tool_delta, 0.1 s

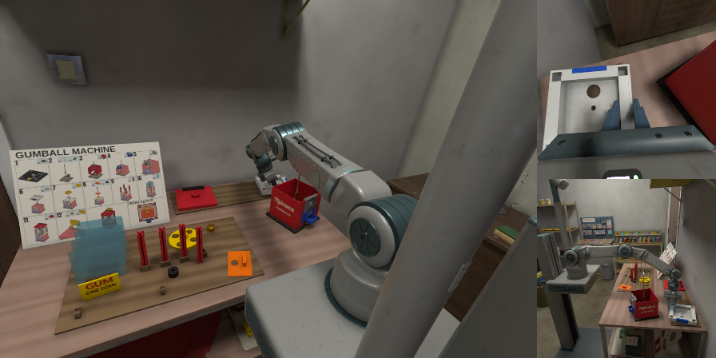R 92 576 1051, 48 86 13, 27 0 -96, 21. Base. Camera 615, 4 45 89, 100 -9 0

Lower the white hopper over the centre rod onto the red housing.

R511500481500500500479
